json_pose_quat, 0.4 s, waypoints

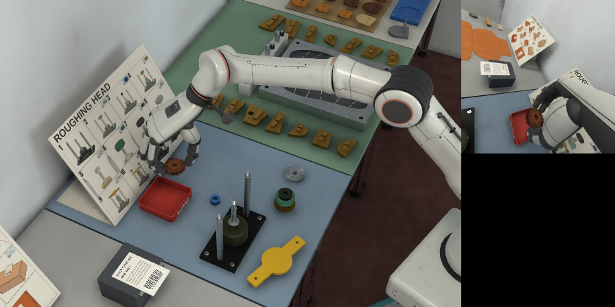R 736 343 176, -2 -1 -100, 50 87 -2, 50, tips 21 32 176, 33 103 178, 9 102 178, -14 60 80, -31 59 72. Base. Camera -92 1006 1350, 47 -49 -73, -72 -69 0
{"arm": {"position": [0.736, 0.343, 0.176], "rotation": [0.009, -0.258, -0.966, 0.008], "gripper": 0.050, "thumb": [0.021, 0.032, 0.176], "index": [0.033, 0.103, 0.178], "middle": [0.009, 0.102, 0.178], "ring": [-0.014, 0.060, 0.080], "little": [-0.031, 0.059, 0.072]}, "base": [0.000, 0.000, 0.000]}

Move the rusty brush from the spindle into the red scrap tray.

{"arm": {"position": [0.764, 0.347, 0.091], "rotation": [0.002, -0.249, -0.969, 0.000], "gripper": 0.035, "thumb": [0.022, 0.043, 0.175], "index": [0.033, 0.096, 0.177], "middle": [0.009, 0.095, 0.176], "ring": [-0.014, 0.061, 0.079], "little": [-0.030, 0.059, 0.072]}}
